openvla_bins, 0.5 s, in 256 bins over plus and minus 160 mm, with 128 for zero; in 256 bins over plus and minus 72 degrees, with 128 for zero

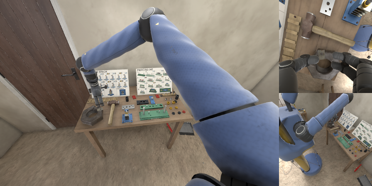R -330 84 793, 1 80 60, 38 55 -75, 34, tips 0 -29 159, 15 27 160, -15 27 160. Base. Head -14 38. Camera 1500, 0 -78 -62

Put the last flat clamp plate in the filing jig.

111 148 149 128 121 122 57 128 128 128 128 128 128 128 128 128 128 128 128 128 128
